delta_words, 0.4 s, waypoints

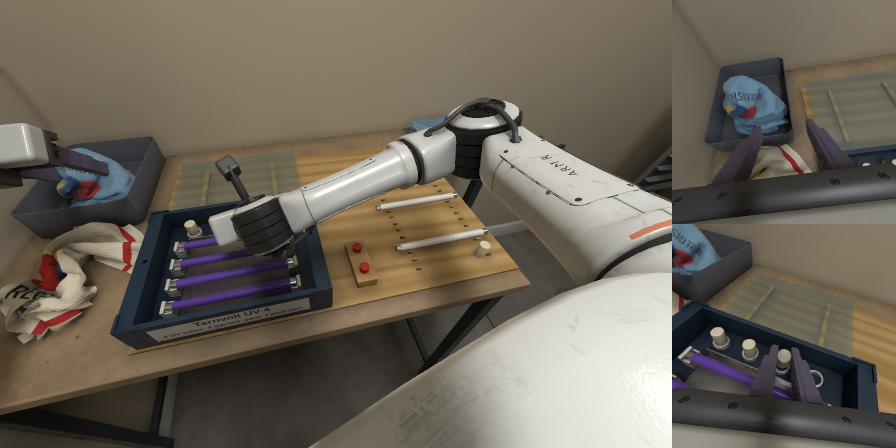R -187 400 408, -38 60 70, 88 0 47, 20. L -469 287 399, -16 71 69, 97 0 23, 70. Base. Head -28 47. Camera 1272, 0 73 68, 100 0 0

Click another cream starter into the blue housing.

R down 9 away 2 tipnear 6 tipright 3 close 20 L right 0 E500500
